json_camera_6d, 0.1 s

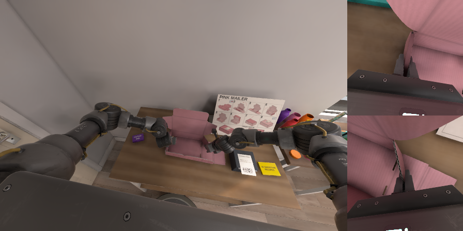R 230 214 797, -20 31 93, 91 -29 30, 2. L -31 165 807, 9 18 98, 98 15 -12, 9. Base. Camera 768, 0 -65 -76
{"right": {"position": [0.230, 0.214, 0.797], "rotation": [-0.364, -0.904, 0.223, 0.909, -0.293, 0.295], "gripper": 0.002}, "left": {"position": [-0.031, 0.165, 0.807], "rotation": [0.165, -0.972, 0.165, 0.982, 0.146, -0.120], "gripper": 0.009}, "base": [0.000, 0.000, 0.000]}

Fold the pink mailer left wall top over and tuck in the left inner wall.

{"right": {"position": [0.230, 0.215, 0.798], "rotation": [-0.368, -0.902, 0.227, 0.909, -0.297, 0.293], "gripper": 0.000}, "left": {"position": [-0.030, 0.162, 0.805], "rotation": [0.164, -0.972, 0.166, 0.982, 0.145, -0.118], "gripper": 0.000}, "base": [0.000, 0.000, 0.000]}
